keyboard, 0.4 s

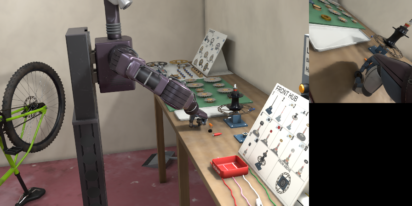R 152 664 1689, -11 98 18, 86 1 52, 9, tips 15 23 91, 15 53 92, 5 37 55, -8 36 49, -18 35 44. Base. Camera 673, -2 30 95, 100 6 0

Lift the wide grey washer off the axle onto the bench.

> f7 thumb 0 -6 2 index -1 8 3 middle 0 0 1
